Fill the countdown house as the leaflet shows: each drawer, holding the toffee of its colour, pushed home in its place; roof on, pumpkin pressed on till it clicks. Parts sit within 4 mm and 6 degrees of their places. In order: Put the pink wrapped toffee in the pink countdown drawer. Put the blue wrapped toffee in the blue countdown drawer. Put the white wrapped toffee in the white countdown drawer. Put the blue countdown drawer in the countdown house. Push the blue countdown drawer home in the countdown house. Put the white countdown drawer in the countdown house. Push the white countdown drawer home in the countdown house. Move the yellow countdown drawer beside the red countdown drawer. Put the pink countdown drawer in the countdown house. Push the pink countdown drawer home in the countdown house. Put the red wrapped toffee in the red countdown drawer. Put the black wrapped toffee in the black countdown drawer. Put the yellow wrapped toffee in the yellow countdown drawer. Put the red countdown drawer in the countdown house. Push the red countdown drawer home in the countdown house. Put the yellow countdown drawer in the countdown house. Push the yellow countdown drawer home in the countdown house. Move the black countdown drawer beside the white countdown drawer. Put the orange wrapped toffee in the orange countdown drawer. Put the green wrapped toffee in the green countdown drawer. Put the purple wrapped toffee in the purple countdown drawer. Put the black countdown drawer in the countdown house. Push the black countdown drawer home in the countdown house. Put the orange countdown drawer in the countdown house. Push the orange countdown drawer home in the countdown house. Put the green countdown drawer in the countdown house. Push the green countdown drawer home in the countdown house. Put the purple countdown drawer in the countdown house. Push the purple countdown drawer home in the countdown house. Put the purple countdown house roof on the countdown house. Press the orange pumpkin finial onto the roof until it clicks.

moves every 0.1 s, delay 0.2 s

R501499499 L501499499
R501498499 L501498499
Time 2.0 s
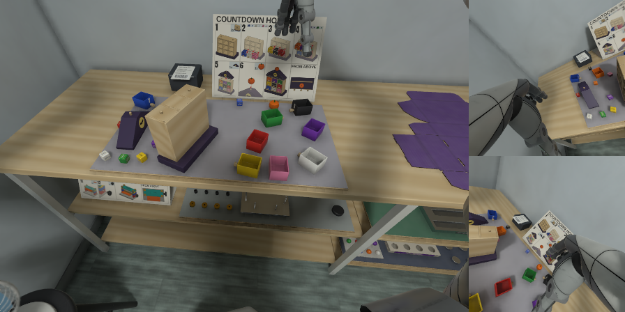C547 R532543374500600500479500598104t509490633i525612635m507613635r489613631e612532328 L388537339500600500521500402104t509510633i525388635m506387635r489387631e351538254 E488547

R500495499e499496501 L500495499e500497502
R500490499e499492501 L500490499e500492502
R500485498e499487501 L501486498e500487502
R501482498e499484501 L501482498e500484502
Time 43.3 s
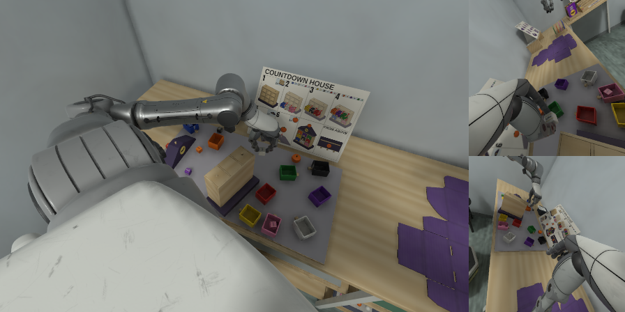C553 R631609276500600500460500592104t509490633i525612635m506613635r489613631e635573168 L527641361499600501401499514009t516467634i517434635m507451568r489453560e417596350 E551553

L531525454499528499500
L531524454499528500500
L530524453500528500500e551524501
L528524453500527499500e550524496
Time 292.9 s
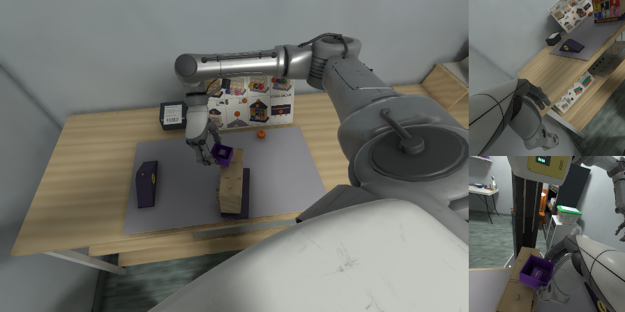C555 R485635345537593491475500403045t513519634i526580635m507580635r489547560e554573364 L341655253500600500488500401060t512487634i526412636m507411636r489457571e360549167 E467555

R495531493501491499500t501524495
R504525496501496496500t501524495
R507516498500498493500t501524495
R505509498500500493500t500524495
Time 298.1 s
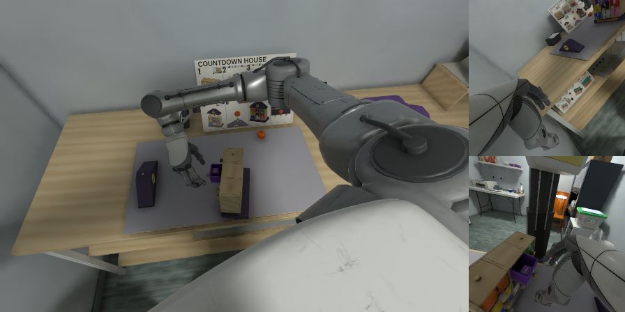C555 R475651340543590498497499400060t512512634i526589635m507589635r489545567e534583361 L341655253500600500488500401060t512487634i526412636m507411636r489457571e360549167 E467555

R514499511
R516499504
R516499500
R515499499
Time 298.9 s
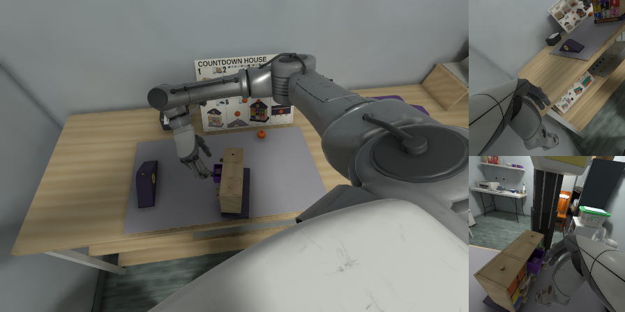C555 R482650347544590499497501400060t512513634i526589635m507589635r489543571e539582362 L341655253500600500488500401060t512487634i526412636m507411636r489457571e360549167 E467555

R511500499
R507500499
R504499499
hold
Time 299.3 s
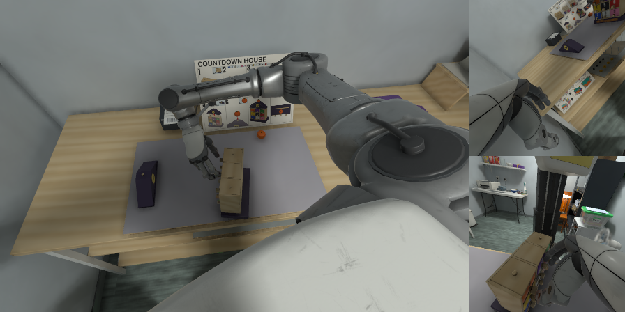C555 R488650346544590499497501400060t512513634i526589635m507589635r489543571e545581362 L341655253500600500488500401060t512487634i526412636m507411636r489457571e360549167 E467555

Ri501502500
hold
hold
R497500500i501503500 L507499506500503500500t499504500i500496500m500497500
R492499502500500501500i502503500 L514500515500506500500t499507500i500493500m500493500
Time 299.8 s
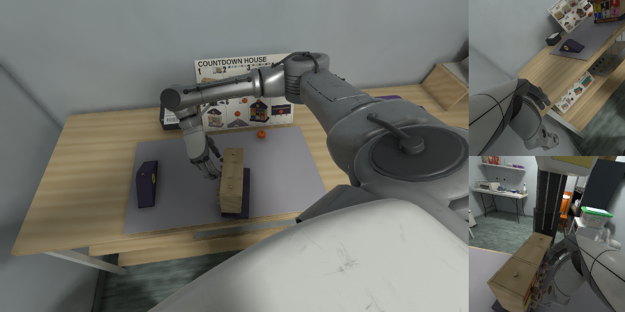C555 R489650346544590499497500400059t512513634i525587635m507589635r489543571e546581362 L341655253500600500488500401060t512487634i526412636m507411636r489457571e360549167 E467555

R488496509500505503500i501501500 L523501527500510500500t499507500i500493500m500493500
R489494517500512506500i500499500 L531501537500514500500
R499494528502521510500e524491503 L536501543500517500500i500498500
R509496537504528513500 L539501545500518500500
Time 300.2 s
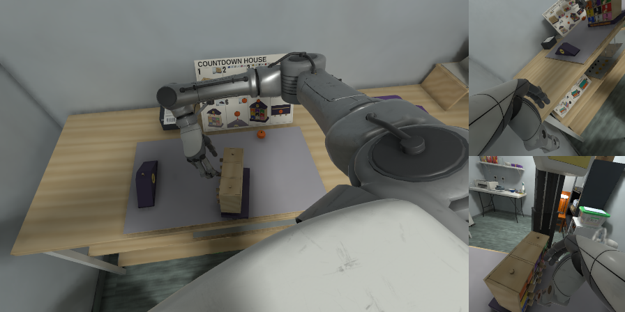C555 R485650348542591498494500400061t512513634i526590635m507589635r489543571e544581363 L346656260500600500479500402071t511493634i526405636m507405636r489457571e358551172 E467555

R515500541506532515500 L541500546500518500500
R517505542508533516500 L541500545500518500500
R516510540509533515500 L539501545500518500500
R514513537510531512500 L538502545500518500500
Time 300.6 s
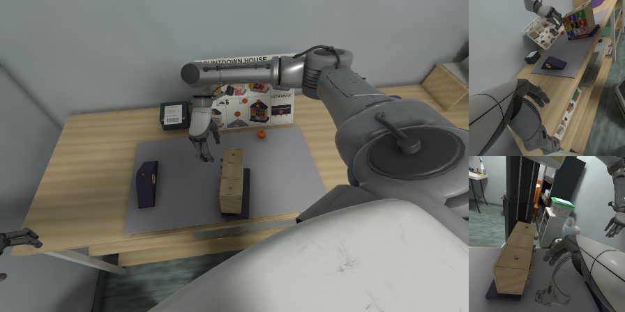C555 R485649362523597490456501410060t512513634i526589635m507589635r489543571e560578362 L363657279500600500454500411074t511494634i526404636m507404636r489457571e354556189 E467555

R511510527509523508500 L537502545500518500500
R507506516506514506500e518499494 L538502546500518500500
R503503508504507504500 L539502546501518500500
R502502503502503501500 L539502545501518500500
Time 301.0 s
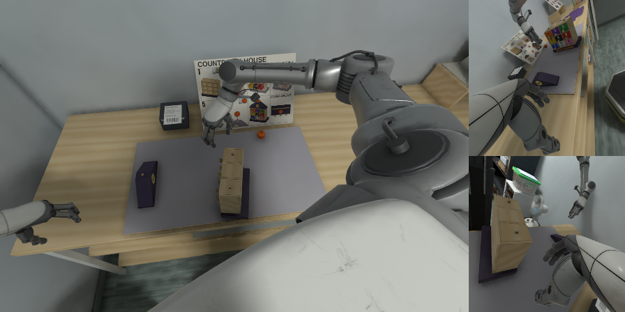C555 R489654377505600496424501435060t512513634i526589635m507589635r489543571e578579357 L377658296500600500434499425075t511494634i526404636m507404636r489457571e352562211 E467555

L538501544500518500500
L538501544500518500500
L539502545501518500500
L539503545501518500500
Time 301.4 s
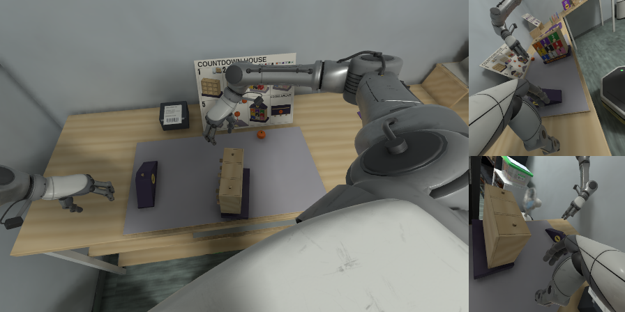C556 R490655380501600500418501443060t512513634i526589635m507589635r489543571e581578356 L396660319500600500414500449075t511494634i526404636m507404636r489457571e358568236 E467555

L536505542500517501500
L533505538501515501500
L524505527501510500500
L514504515501506500500
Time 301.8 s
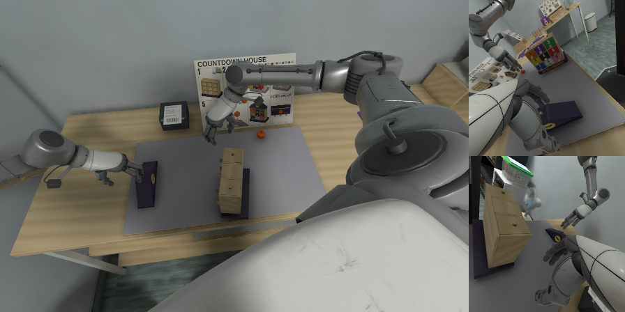C556 R490655380501600500418501443060t512513634i526589635m507589635r489543571e581578356 L413662339500600499403500475075t511494634i526404636m507404636r489457571e372575261 E467555

L506502506501503501500
L502500501
L500499499500500500500
hold
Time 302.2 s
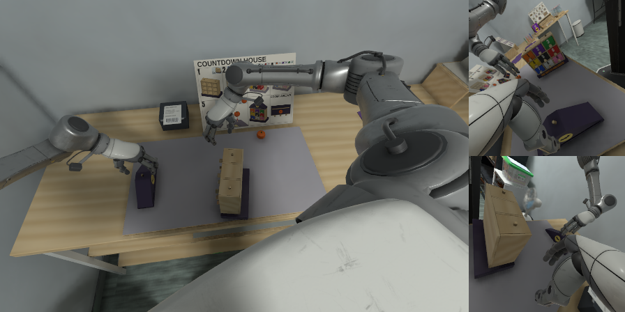C556 R490655380501600500418500443060t512513634i526589635m507589635r489543571e581578355 L420664347500600500401500486075t511494634i526404636m507404636r489457571e382579271 E467555

hold
hold
hold
R499498498
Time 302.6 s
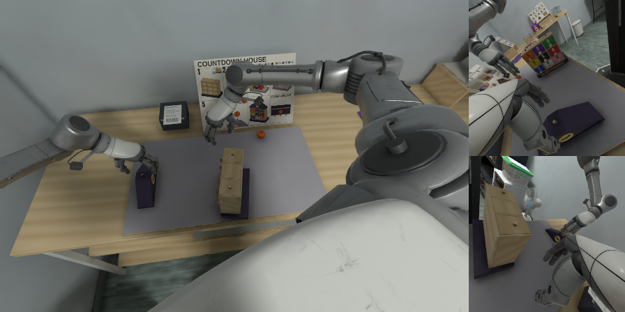C556 R490655380501600500418500443060t512513634i526589635m507589635r489543571e581578355 L420664348500600500401500486075t511494634i526404636m507404636r489457571e383579271 E467555

R498498497
L499499498
hold
L500499498
hold
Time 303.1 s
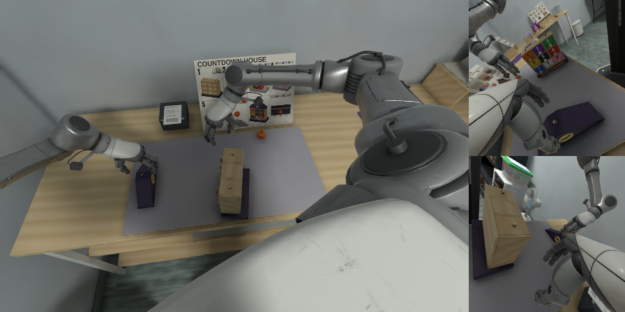C556 R490655380501600500418500443060t512513634i526589635m507589635r489543571e581578356 L420664348500600500401500486075t511494634i526404636m507404636r489457571e383579271 E467555

L500500498
L499504498
L499509497
L499514497500501500500
L499517497t500499500i500502500m500503500
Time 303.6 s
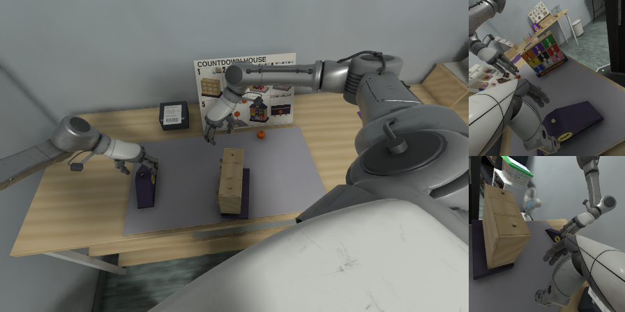C556 R490655380501600500418500443060t512513634i526589635m507589635r489543571e581578356 L420666348500600500401500486075t511494634i526404636m507404636r489457571e383580271 E467555

L499518498t501497500i500504500m500505500
L500515498
L500509498t501497500i500504500m500505500
L500504498t501497500i500504500m500505500
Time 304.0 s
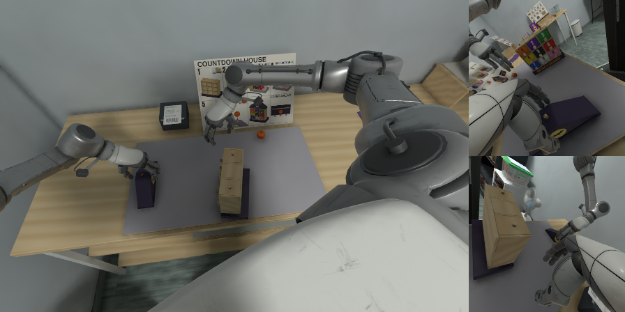C556 R490655380501600500418501443060t512513634i526589635m507589635r489543571e581578356 L419673347500600499401500487072t511493634i526405636m507406636r489457571e387585272 E467555

L500501498t501497500i500504500m500505500
Lt501496500i500505500m500506500
Lt501496500i500505500m500506500
Lt501496500i500505500m500506500
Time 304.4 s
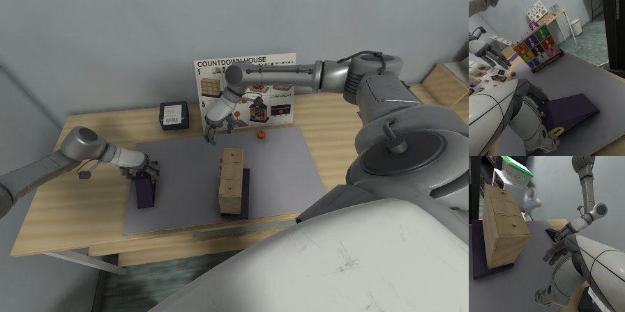C556 R490655380501600500418500443060t512513634i526589635m507589635r489543571e581578356 L419676347500600500401500487061t512489634i526411636m507413636r489457571e388587272 E467555

Lt501496500i500505500m500501500
Lt501496500i500505500m500500499
Lt501496500i500506500
Lt500500499i500501500m500501500
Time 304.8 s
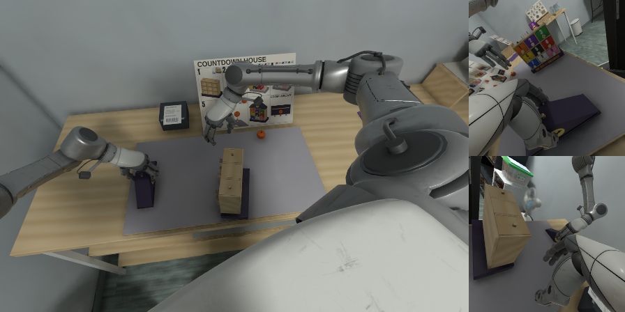C556 R490655380501600500418500443060t512513634i526589635m507589635r489543571e581578356 L419676347500600500401500487051t513485634i526417636m507417636r489457571e388587272 E467555

Lt501489499i499506499m500507499r500500499
Lt502475495i498512497m499513497r500500497
L500497498t503463491i498518496m499518495
L500492498t503465491r500500497
L502484498t503464490i498519496m500518494r500500497
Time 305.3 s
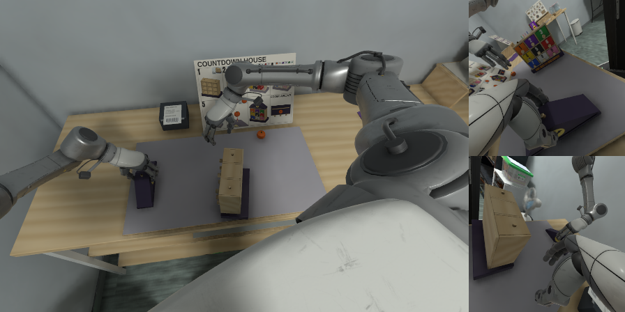C556 R490655380501600500418500443060t512513634i526589635m507589635r489543571e581578356 L419676347500600500401500487047t513483634i526419635m507419635r489457570e388587272 E467555

L510476497501501500500t503464490r500500497
L520470496t503464490r500500497
L532468494500502500500t503464490r500499497
L542468493499503500500t503464489r500499497
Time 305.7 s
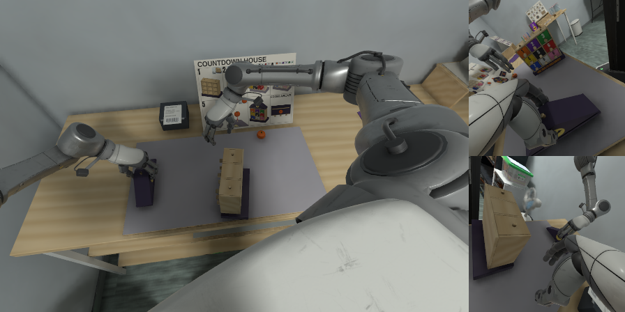C556 R490655380501600500418500443060t512513634i526589635m507589635r489543571e581578355 L421670347500600500401500488046t513482634i525420635m507420635r489457566e385582271 E467555

L548468493499504499500t503464489r500499497
L549468493500504499500t503464490
L549469492500504499500t503464490r500499498
L549469492500504499500t503464490
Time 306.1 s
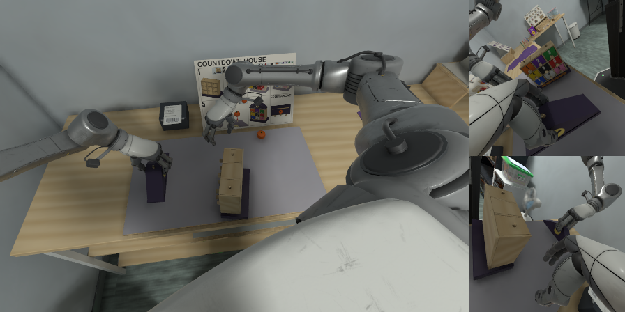C556 R490655380501600500418500443060t512513634i526589635m507589635r489543571e581578356 L438656345499600500400499492046t513482634i525420636m507420635r489456562e383572274 E467555

L550468492500504499500t503464490r500498499
L550468492500503500500t502464490
L550469493500503500500t502464490
L550470493500504499500t502464490i499519495
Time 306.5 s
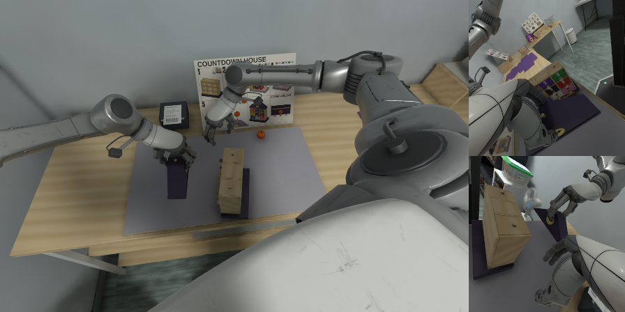C556 R490655380501600500418500443060t512513634i526589635m507589635r489543571e581578356 L460643342499600500400499498046t513482634i525420636m507420635r489454561e387562281 E467555

L552473492500504499500t502464490
L550478492500504499500t502464490
L546486492500503499500t502464490
L537493494500502499500t502464490
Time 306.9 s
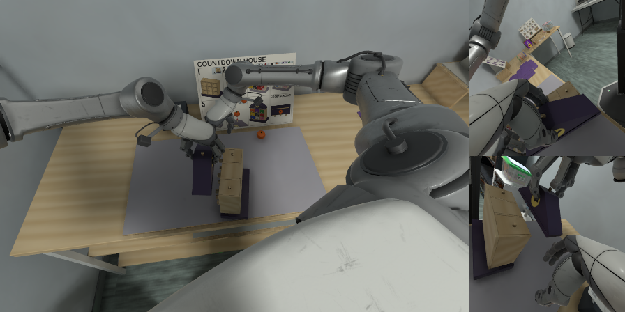C556 R490655380501600500418500443060t512513634i526589635m507589635r489543571e580578356 L483630339499600501400499503046t513482634i526420635m507420635r489453560e397553289 E467555

L522500496500502500500t502464490
L510504497t502464490
L503504497t502464490
L500502498t502464490
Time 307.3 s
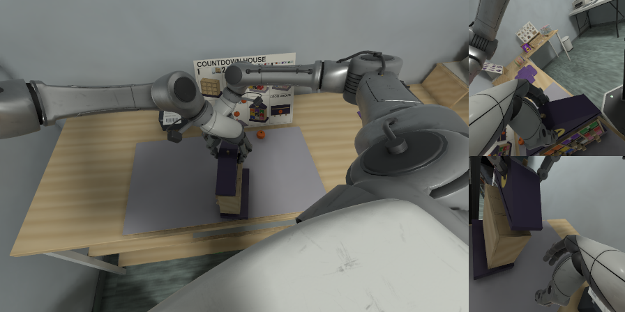C556 R489655380501600500418500443060t512513634i526589635m507589635r489543571e580578356 L498627337499600500400499507046t513482634i527420635m508420635r489453560e407551295 E467555

L499501498t502464490
Lt502464490
Lt502464490
Lt502464490
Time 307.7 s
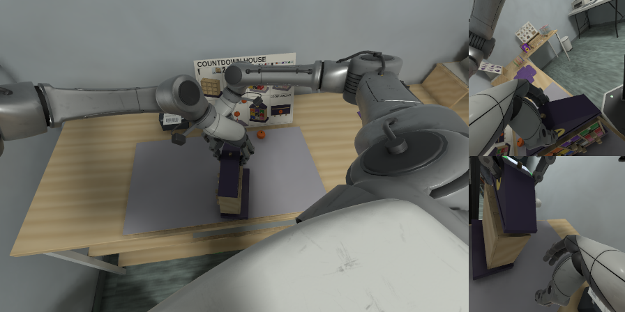C556 R490655380501600500418501443060t512513634i526589635m507589635r489543571e580578356 L500629337499600500400499507046t513482634i527420635m508420635r489453560e409552295 E467555

Lt503464490i497518496
Lt503464490
Lt503464490
L500500498t503464490
L501502498501499500500t502464490
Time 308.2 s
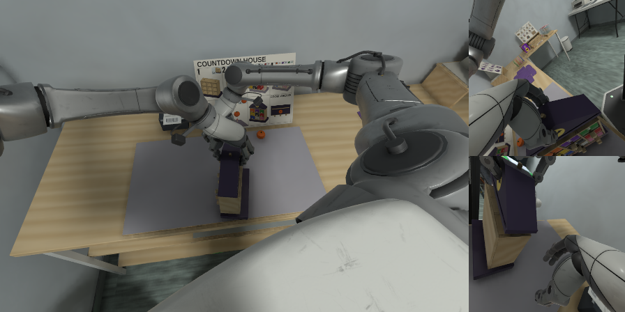C556 R490655380501600500418500443060t512513634i526589635m507589635r489543571e580578355 L499629337500600500400500507046t513482634i526420635m507420635r489453560e408552295 E467555

L501504498t502464490
L500505498t502464490
L500505498t502464490
L500504498t502464490
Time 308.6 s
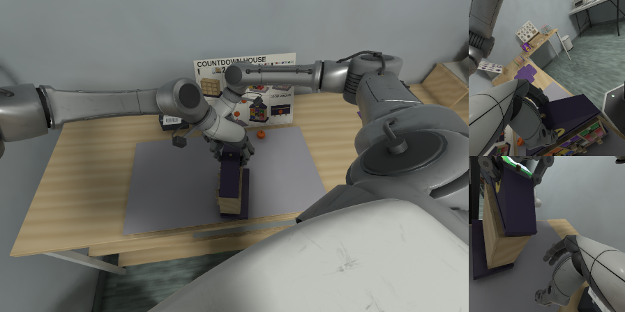C556 R490655380501600500418500443060t512513634i526589635m507589635r489543571e580578356 L500631337500600501400499506046t513482634i526420635m507420635r489453560e408552295 E467555

L500503498t502464490
L500503499t502464490
Lt502464490
L500501498t502464490
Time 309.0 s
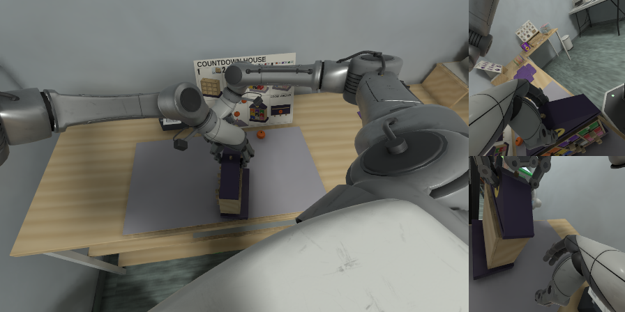C556 R490655380501600500418500443060t512513634i526589635m507589635r489543571e580578355 L500633337500600501400500506046t513482634i526420635m507420635r489453560e409554295 E467555

Lt502464490
Lt502464490
L500499498t502464490
Lt502464490
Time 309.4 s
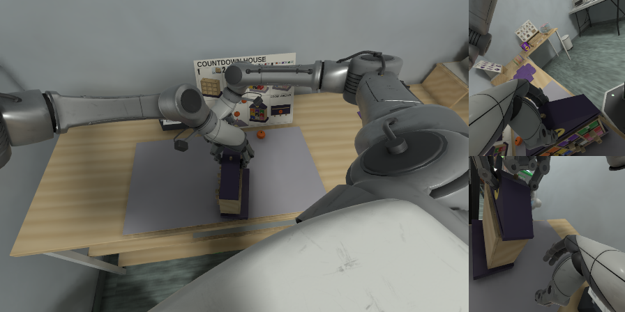C556 R490655380501600500418500443060t512513634i526589635m507589635r489543571e580578355 L500634337499600501400499506046t513482634i526420635m507420635r489453560e409555295 E467555

R502499500500501500500t500502500i500498500m500498500 Lt501478496i499511498m499511497
R508502503t500505500 L500500498t500496500i500502500m500502500
R516505508500502501500t500501500i500499500m500499500 Lt500501500i500499500m500499500
R526509515501503501500t500501500i500499500
R536512521501505500500 Lt500500499i500499500m500499500
R542515524500505500500 Li500499500m500499500
